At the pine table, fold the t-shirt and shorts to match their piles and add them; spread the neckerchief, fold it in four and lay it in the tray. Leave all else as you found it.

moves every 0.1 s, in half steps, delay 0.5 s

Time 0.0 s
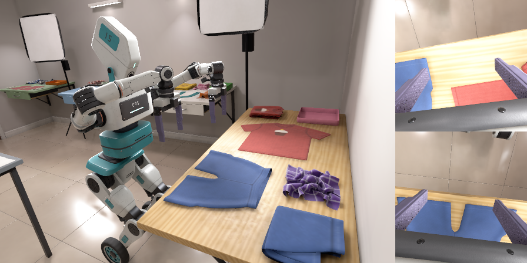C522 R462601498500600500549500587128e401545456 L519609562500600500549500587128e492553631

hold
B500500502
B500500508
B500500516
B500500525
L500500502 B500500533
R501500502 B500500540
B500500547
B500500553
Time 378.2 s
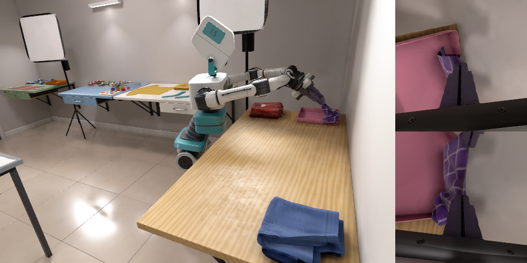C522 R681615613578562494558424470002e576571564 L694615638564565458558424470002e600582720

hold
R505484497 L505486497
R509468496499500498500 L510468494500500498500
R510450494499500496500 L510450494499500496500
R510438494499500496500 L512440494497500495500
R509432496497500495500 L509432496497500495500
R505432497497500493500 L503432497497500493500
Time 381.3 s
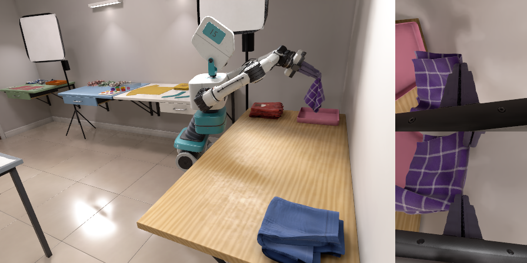C522 R669572608587548489544413477002e566550556 L682572633573550454545414476002e596567724

hold
hold
hold
hold
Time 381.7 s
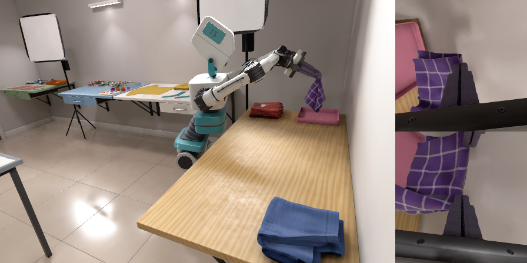C522 R669572608587548489544413477002e566550556 L682572633573550454545414476002e596567724

hold
hold
B500500499
B500500490
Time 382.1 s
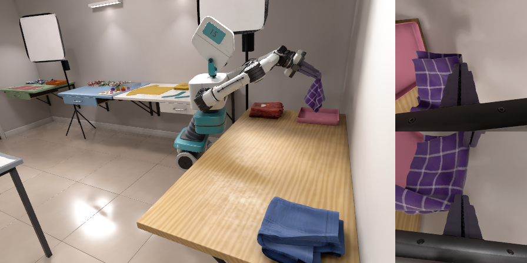C522 R669572608587548489544413477002e566550556 L682572633573550454545414476002e596567724

B500500475
L501502496 B500500458
R499500496 B500500446
R499500496 L499500496 B500500438
B500500434
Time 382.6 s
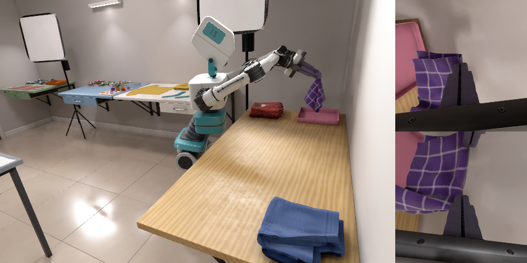C522 R668572608587548489544413477002e565550555 L682572633573550454544414476002e597567723

B500500435
L500500500498502500500 B500500441
B500500452
B500500465
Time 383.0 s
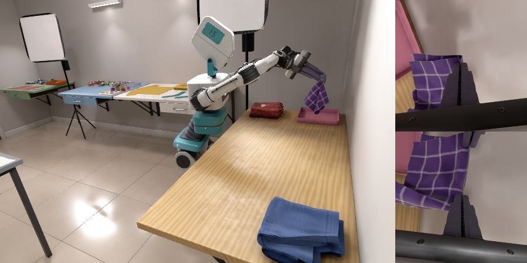C522 R662572585585548477541413471002e551550546 L679572608566550444541414470002e609567706

L501500502 B500500481
R501500502 L501500504500498500500
R503500505 L503500505
hold
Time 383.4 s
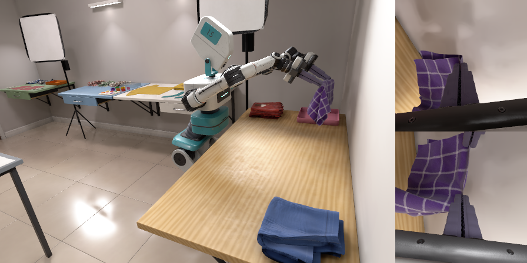C522 R649572555579548461534413464002e533550538 L670572574554550432534413463002e619567686

L500500500
hold
hold
hold
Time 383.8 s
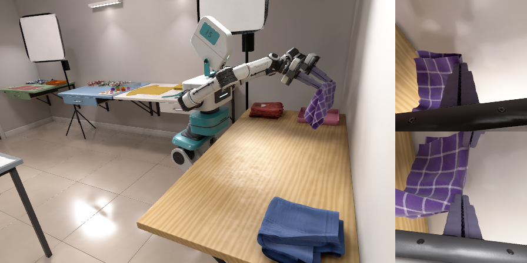C522 R645572548577548457533413462002e530550538 L666572566551550430533413462002e621567682

hold
hold
hold
hold
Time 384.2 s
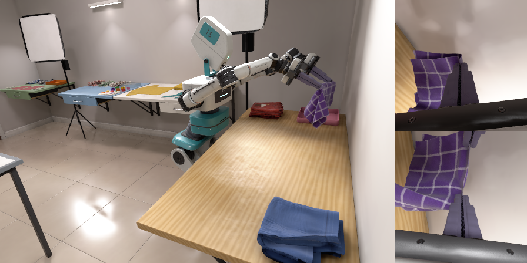C522 R645572548577548457533413462002e530550538 L666572566551550430533413462002e621567682

hold
hold
hold
hold
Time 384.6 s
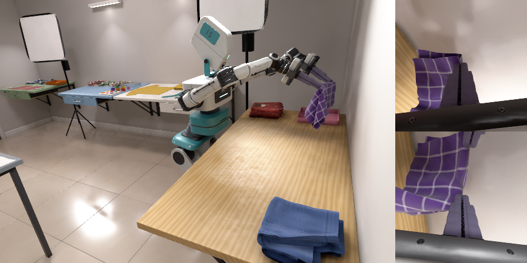C522 R645572548577548457533413462002e530550538 L666572566551550430533413462002e621567682

hold
hold
hold
hold
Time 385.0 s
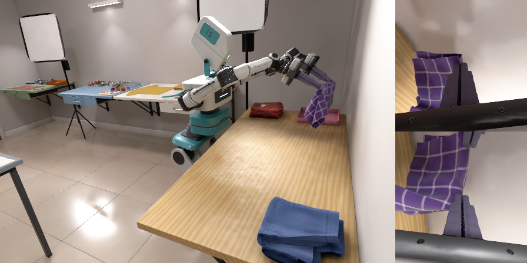C522 R645572548577548457533413462002e530550538 L666572566551550430533413462002e621567682

hold
hold
hold
hold
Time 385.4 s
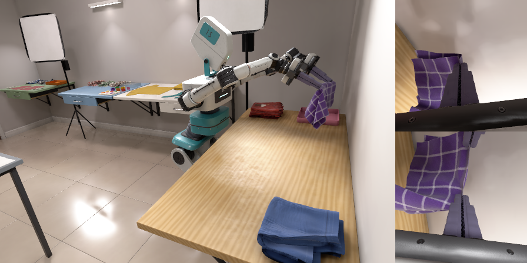C522 R645572548577548457533413462002e530550538 L666572566551550430533413462002e621567682

hold
hold
hold
hold
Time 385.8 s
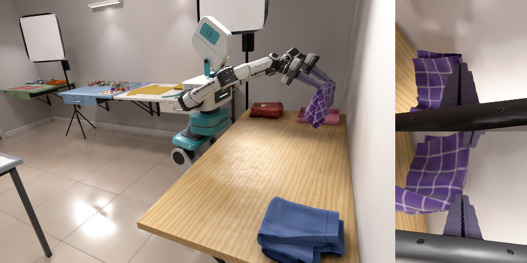C522 R645572548577548457533413462002e530550538 L666572566551550430533413462002e621567682

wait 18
R500500500500500500528
hold
hold
hold
hold
hold
hold
hold
hold
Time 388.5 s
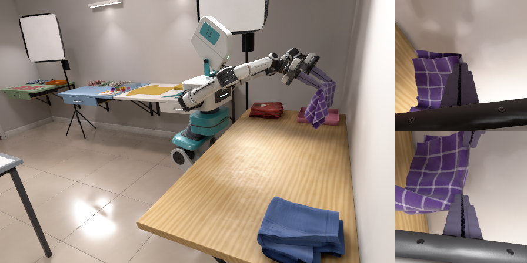C522 R645572548577548457533413462011e530550538 L666572566551550430533413462002e621567682

hold
hold
hold
hold
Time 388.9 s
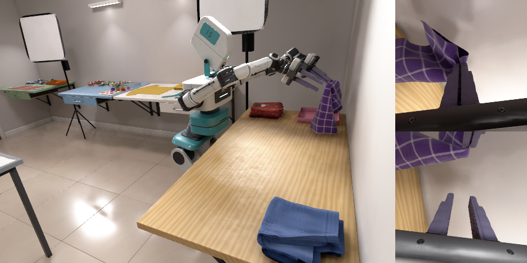C522 R645572548577548457533413462030e530550538 L666572566551550430533413462002e621567682

hold
R486500497502502500500 L497492495505502495500
R471500493503502503500 L492484492511504488500
R457498490505504503500 L485474486518504484500
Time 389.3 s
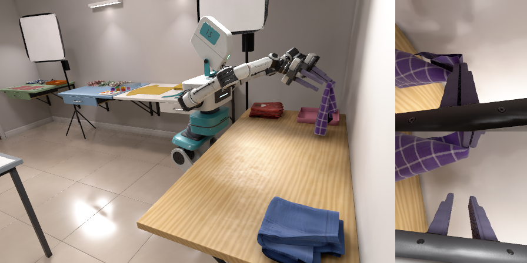C522 R645572548577548457533413462030e530550538 L666572566551550430533413462002e621567682

R447500488505504503500 L485470484521506480500
R444500483507504504500 L484470482521508478500
R445500481509504506500 L484472480523508479500
R447500480509504506500 L484474480523508479500
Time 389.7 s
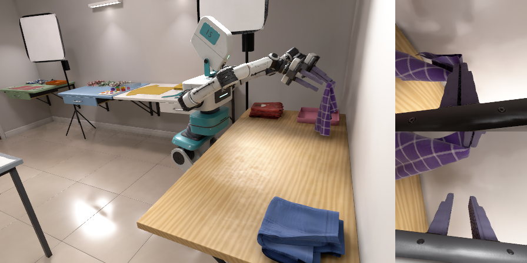C522 R643572548576548457533414461030e528549536 L666571566551551431530414459002e621565681

R448500478509502504500 L484478480521508478500
R449500474509502504500 L487486478521510478500
R449502470509500504500 L487490476523512481500
R452506466511500505500 L487494476523512481500
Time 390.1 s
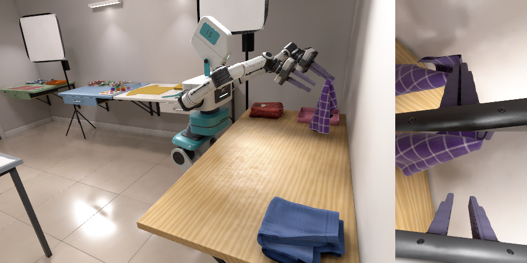C522 R631572545574552457534417456030e520548530 L663565562556553436514418445002e617558673

R453510464511500505500 L487494476523510481500
R452512466511500505500 L489496477523510481500
R454516467514500503500 L487496476523512481500
R455520465514498503500 L487496478523514481500
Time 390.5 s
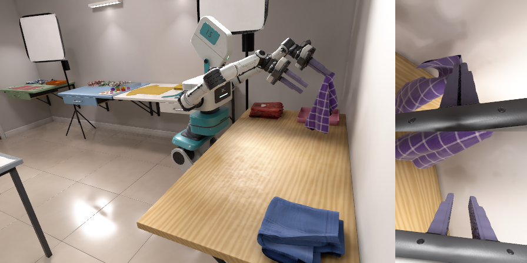C522 R620572539571558460535421450030e510549522 L659561557560554441497428431002e614553665

R456522461513498505500e446522475 L487496478523514481500
R458524461515498506500e445522479 L487496476522512483500
R458526461516498504500 L487496476522514483500
R458528460516496504500 L487498476523514481500
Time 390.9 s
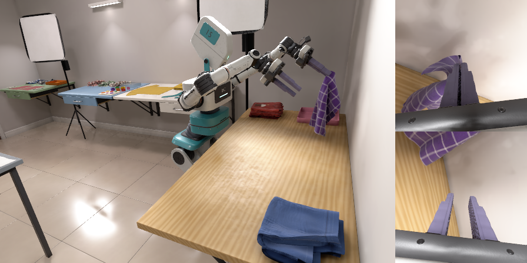C522 R609574532570563466538427443030e499554515 L656560552563555446481443420002e610550657

R458530458516496504500 L487498478522514483500
R461532454518496504500 L487498478522514483500
R463532455518496504500 L489500477522514485500
R468532460516496504500 L490500479522514487500
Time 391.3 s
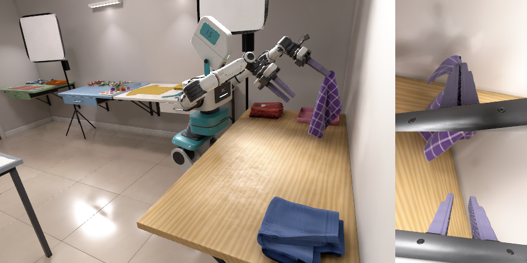C522 R600579524569567473540434437030e490558511 L654559548565556449467460414002e606548652

R474528463514498501500 L490498483519512488500
R480520473510498500500 L493498488512510491500
R486514480506498501500 L494500490508506494500
R494508490 L499500496505504497500
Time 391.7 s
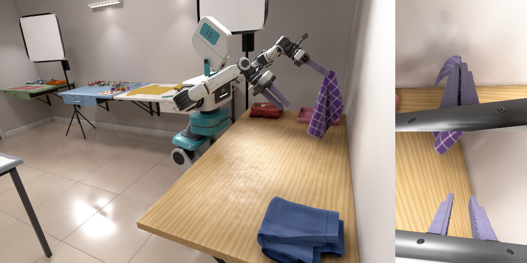C522 R590586514568572486544445430030e476568507 L651558542568555452452483414002e601546644

hold
hold
hold
hold
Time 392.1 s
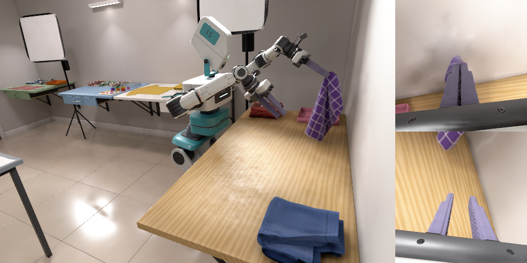C522 R585591506567574494546452426030e470572507 L649558539568556453444498417002e598546641

hold
hold
hold
hold
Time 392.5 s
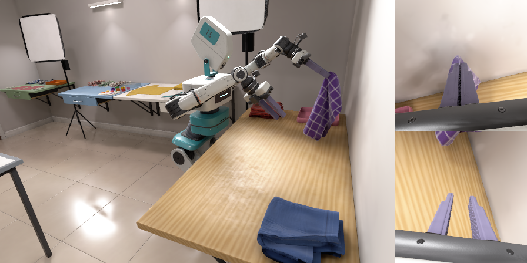C522 R584592506567574495547452426030e470572507 L649558538568556453443500418002e597546640

hold
hold
hold
hold
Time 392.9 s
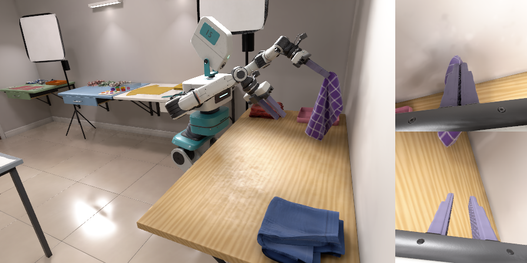C522 R584592506567574494547452426030e470572507 L649558538568556453443500418002e597546640

hold
hold
hold
hold
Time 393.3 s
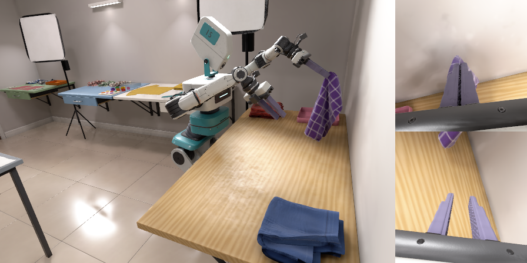C522 R584592506567574494547452426030e470572507 L649558538568556453443500418002e597546640

hold
hold
hold
hold
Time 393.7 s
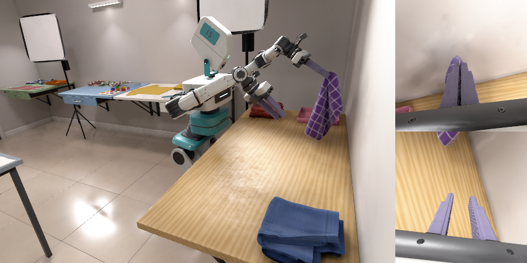C522 R584592506567574494547452426030e470572506 L649558538568556453443500418002e597546640

hold
hold
hold
hold
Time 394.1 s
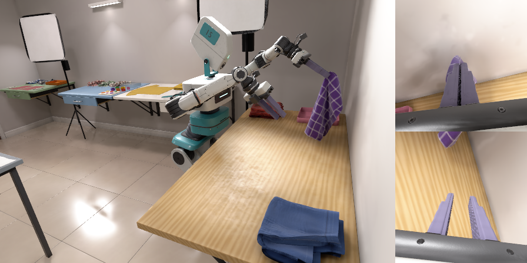C522 R584592506567574494547452426030e470572506 L649558538568556453443500418002e597546640

hold
hold
hold
hold
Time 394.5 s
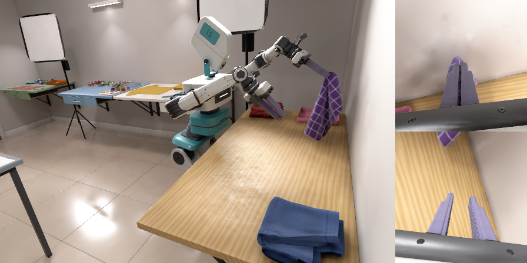C522 R584592506567574494547452426030e470572506 L649558538568556453443500418002e597546640

hold
hold
hold
hold
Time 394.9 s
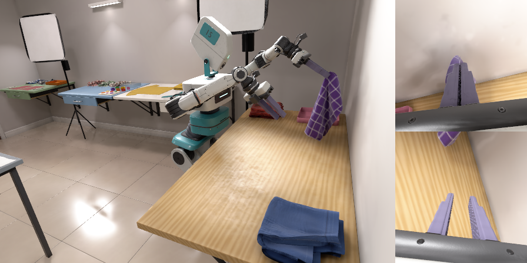C522 R584592506567574494547452426030e470572507 L649558538568556453443500418002e597546640

hold
hold
hold
hold
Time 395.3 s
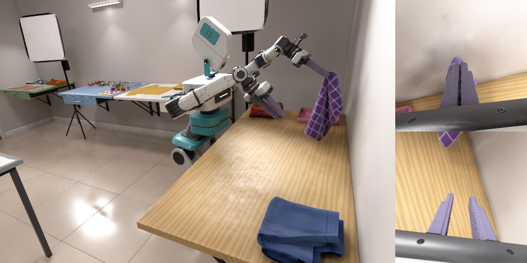C522 R584592506567574494547452426030e470572507 L649558538568556453443500418002e597546640

hold
hold
hold
hold
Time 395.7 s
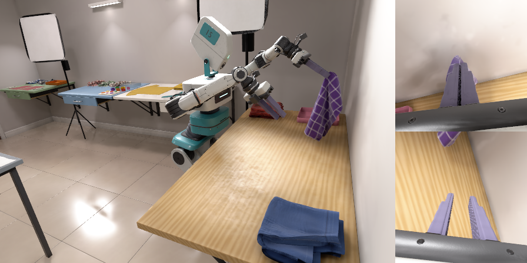C522 R584592506567574494547452426030e470572507 L649558538568556453443500418002e597546640

hold
hold
hold
hold
hold
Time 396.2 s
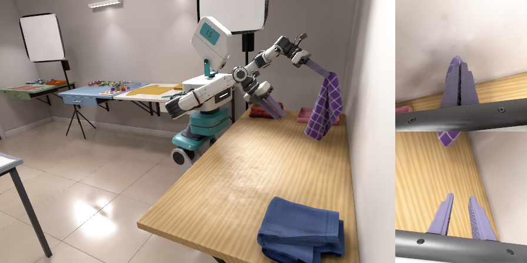C522 R584592506567574494547452426030e470572507 L649558538568556453443500418002e597546640

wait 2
L490510506
L478520513500498500500
L468528521501498502500
L462532524503498503500
L457536527503496503500
L455536527e509490523
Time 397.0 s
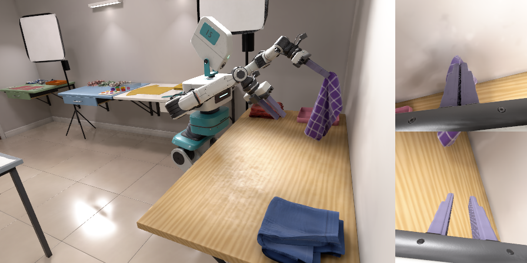C522 R584592506567574494547452426030e470572507 L648558538568556453443500418002e598546641

L455534527501498504500
L454534528503498505500
L455534527503498505500
L455532527503498505500
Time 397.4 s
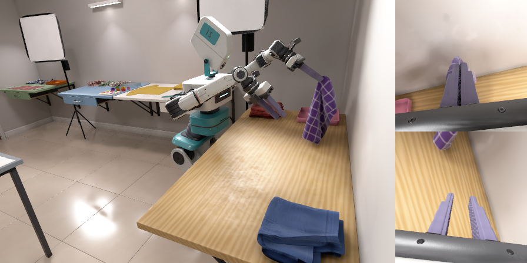C522 R584592506567574494547452426030e470572507 L641565543568557454444500417002e601546647

L452532528505498505500
L452532528505498505500
L453534526503498505500
L455536527503498505500
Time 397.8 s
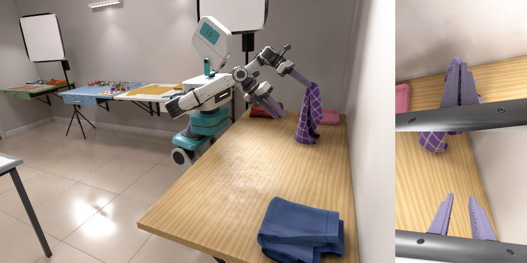C522 R584592506567574494547452426030e470572506 L631573549568559456446500416002e603544651

L457536527505498505500
L457538527504498507500
L457540525504498507500
L459540525504498507500e499500498
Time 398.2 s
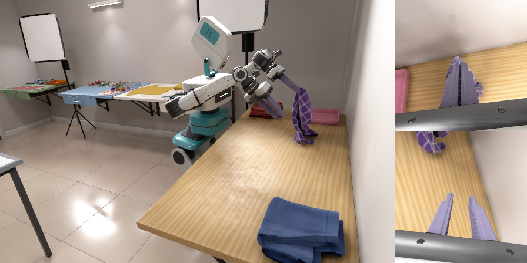C522 R584592506567574494547452426030e470572506 L620580555567562458447500415002e604544653

L457542525506498510500e497500497
L459542527506498510500
L459544527506498510500
L459544525506498510500
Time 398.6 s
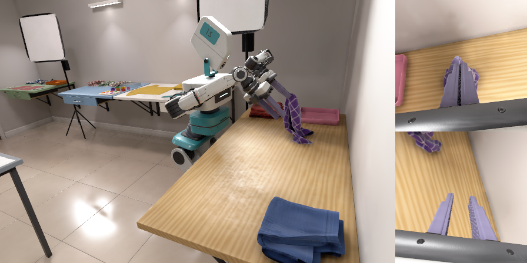C522 R584592506567574494547452426030e470572506 L610588561565566461448500414002e604545653

L460544524506498510500
L460544524506498510500
R500500500 L458546523506498510500
L458546523506500512500
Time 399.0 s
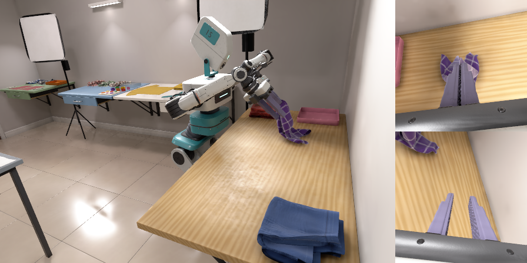C522 R584592506567574494547452426030e470572507 L601597567561571464450500414002e604546652

L460546524507500512500
L460546524507500512500
L460546522507500512500
L460546522507500514500
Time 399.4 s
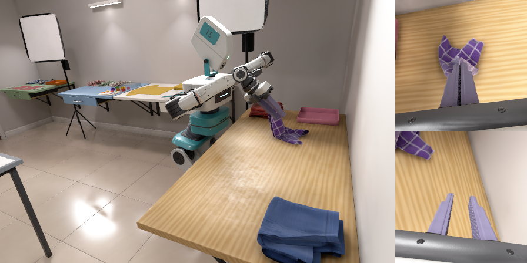C522 R584592506567574494547452426030e470572506 L592607573556576468451500413002e605548649

L460548522507500514500
L462550522507500512500
L464550521506500510500
L465550519506500510500
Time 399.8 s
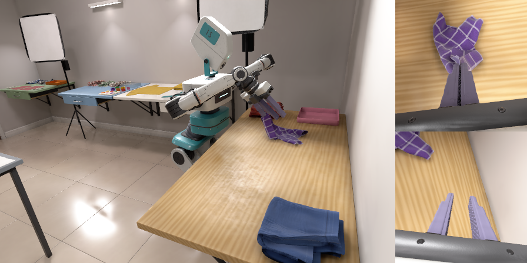C522 R584592506567574494547452426030e470572507 L583618578549582472451500413002e605552646

L470546516504500509500
L476540515503500507500
L483530510503500505500e498508491
L488522506
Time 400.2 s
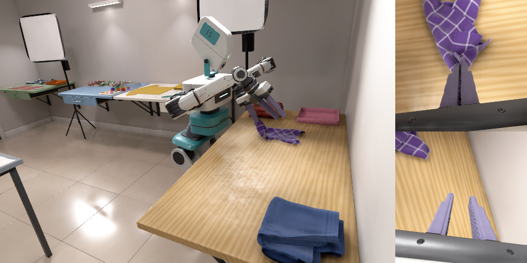C522 R584592506567574494547452426030e470572507 L574628583541588477451500413002e606557643

L493510503
hold
hold
hold
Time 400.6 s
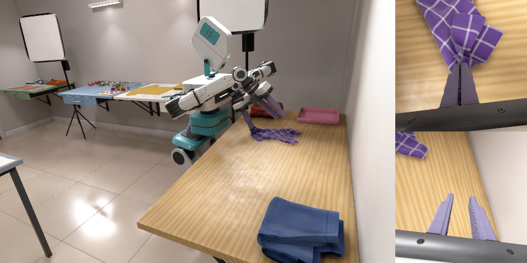C522 R584592506567574494547452426030e470572507 L568638587536591479451500413002e606561640

L502500500500500500524
hold
L500500500
hold
hold
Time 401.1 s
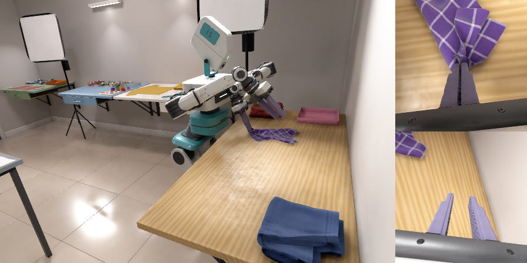C522 R584592506567574494547452426030e470572507 L567640587536591480451500413002e605561639

hold
R497504505501500502500 L500484500
R493508511505500505500 L501466502501500502500
R488512516506502508500 L503448505503500505500
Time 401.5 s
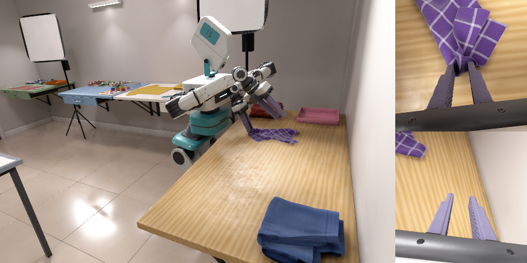C522 R584592506567574494547452426030e470572507 L567640587536591480451500413026e605561639

R485518521508502508500 L505440503503502505500
R480526532511502513500 L518444500503506505500
R477532538515504516500 L536454494503510505500
R479530536513504515500 L551466485501514502500
R483526531509502514497 L556476478501518502500
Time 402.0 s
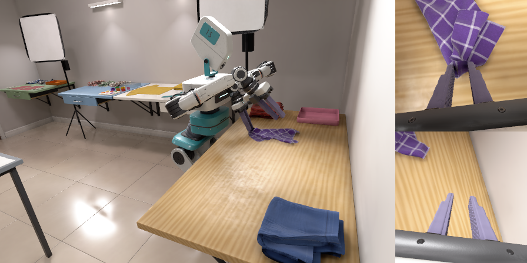C522 R583593507565576496548455424030e470572506 L567635588535592481451500413026e606559642

R485524527507502512500e504492501 L559482475501520502500
R486524525508502510500 L561486475502520500500
R486522525508502510500 L562490473500520500500
R488524526507504512496 L562492471500520500500
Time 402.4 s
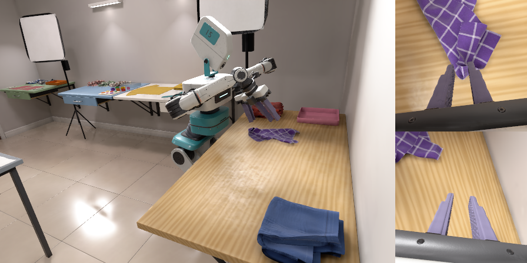C522 R579599514557582502549467420030e471572506 L573623587530593480446500416026e610557650

R488528532506504512500 L560494471502522500500
R488530536503504513500 L559496468502522500500
R488534542503504513500 L556502464502520500500
R491536549505504513500 L555506459501520502500
